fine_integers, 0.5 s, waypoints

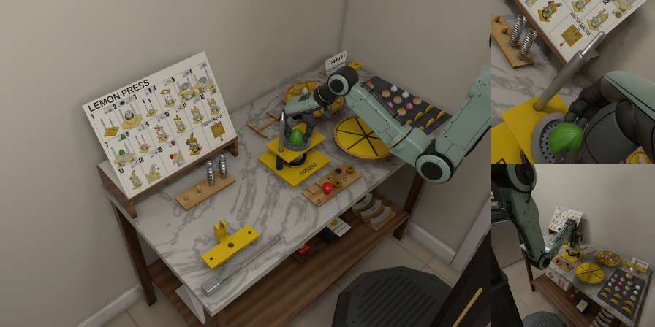R 561 121 134, -1 -3 -100, 92 39 -2, 39, tips 19 26 149, 30 84 150, 8 85 150, -13 52 67. Base. Camera -173 969 1116, 54 -46 -71, -66 -75 -1
56110,12141,13421,17303,26154,-471,3929,1918,2612,14879,3045,8410,15008,825,8491,15018,-1335,5179,6717,0,0,0

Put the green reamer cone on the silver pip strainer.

56122,12139,12422,17302,26150,-459,2434,2058,3843,14648,2982,7877,14880,798,7860,14852,-1334,5187,6719,2,0,-3
